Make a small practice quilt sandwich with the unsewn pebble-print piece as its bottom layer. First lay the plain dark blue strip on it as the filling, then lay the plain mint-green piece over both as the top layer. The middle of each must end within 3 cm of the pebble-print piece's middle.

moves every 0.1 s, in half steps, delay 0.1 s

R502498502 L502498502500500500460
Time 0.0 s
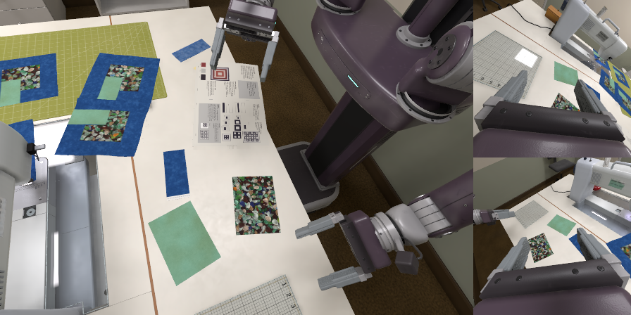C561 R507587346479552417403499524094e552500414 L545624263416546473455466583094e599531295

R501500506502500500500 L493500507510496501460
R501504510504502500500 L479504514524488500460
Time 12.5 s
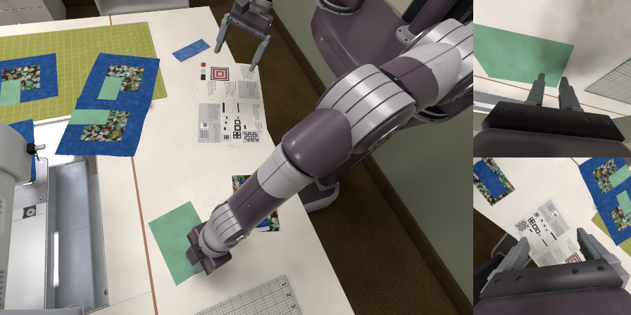C561 R507611386470591472409481537094e554498417 L488664264468592479554500416030e544556300

L500520502
L500516502
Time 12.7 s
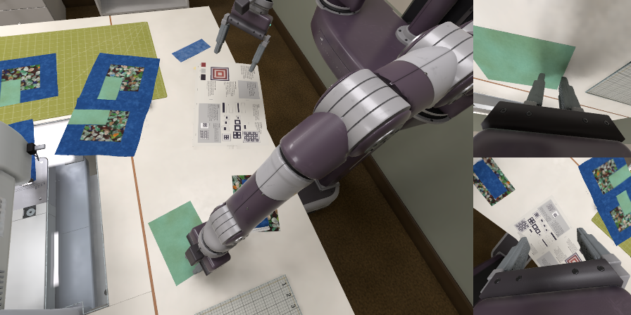C561 R507611386470591472409481537094e554498417 L488666265468593480554500416030e544560300

L500512502
L500508502
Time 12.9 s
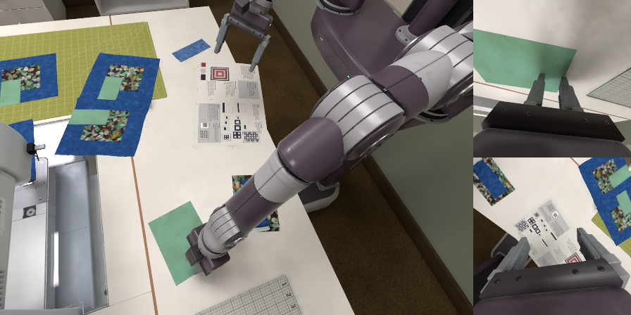C561 R507611386470591472409481537094e554498417 L488668265468593480554500416030e544561300

L502504502
L504504502
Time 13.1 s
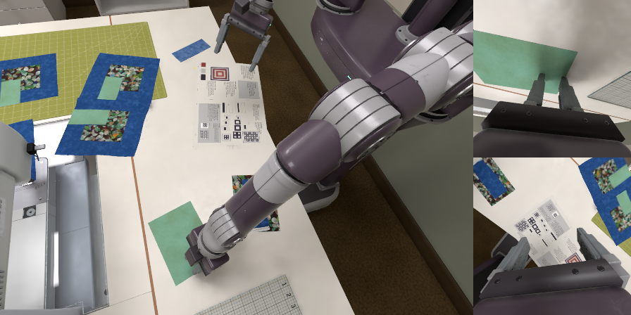C561 R507611386470591472409481537094e554498417 L487669265468592479554500416030e544561300

hold
hold
L504504502500500500490
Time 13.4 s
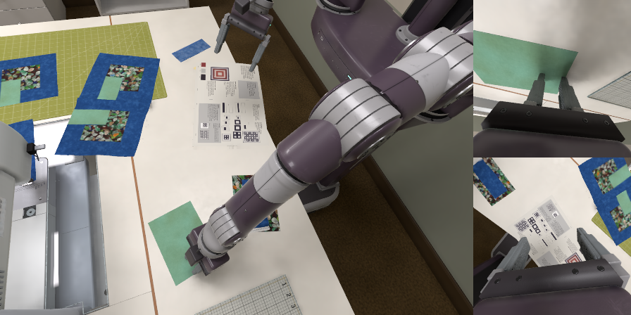C561 R507611386470591472409481537094e553498417 L487669265468592479554500416030e544562300

L502504504500500500490
L501504506500500500490
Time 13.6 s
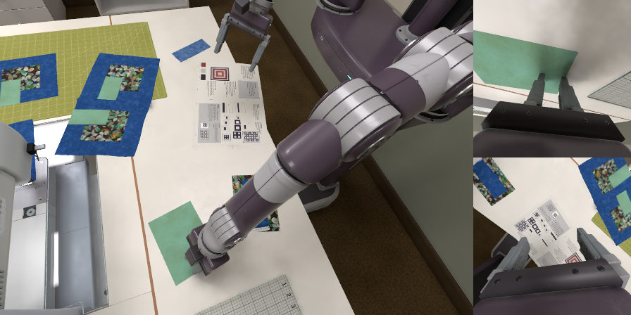C561 R507611386470591472409481537094e553498417 L487669265467592479554500416020e544562300

L501504506500500500490
L502502504500500498490
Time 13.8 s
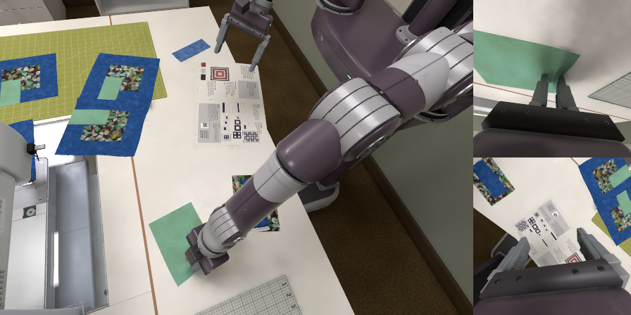C561 R507611386470591472409481537094e553498417 L487669265467592479554500416010e544561300

L502498504500502498495
L502478504500500500495
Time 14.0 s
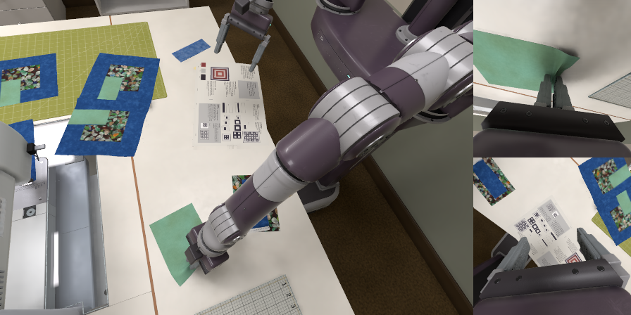C561 R507611386470591472409481537094e553498417 L487669265468592479553500415002e544561300

L502452504
L499432506500500500500
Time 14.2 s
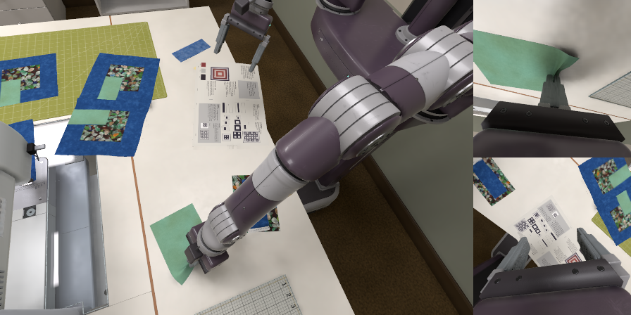C561 R506612386470591472409481537094e553498417 L487667266468592479553500415002e544560300

L499432506
L500456504
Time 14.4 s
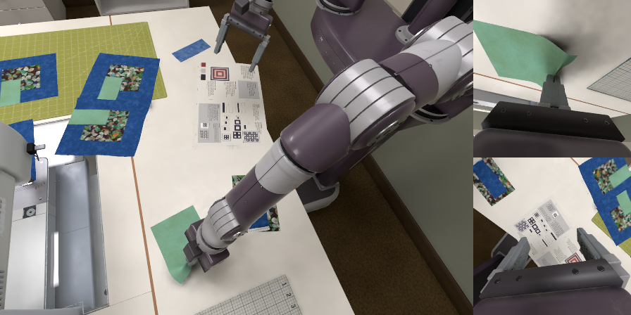C561 R507611386470591472409481537094e554498417 L487660266467592479553500415002e544553301

hold
hold
